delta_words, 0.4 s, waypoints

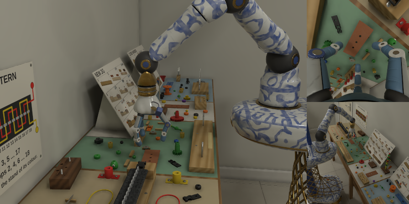R -20 417 1034, 1 100 0, -99 1 10, 79, tips 0 -49 147, 41 24 147, -41 24 147. Base. Camera 503, 0 27 96, 100 1 0

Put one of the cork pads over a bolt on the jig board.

R left 1 down 14 away 1 cw 1 tipleft 1 open 1t500501500i501500500m499500500 B500500500
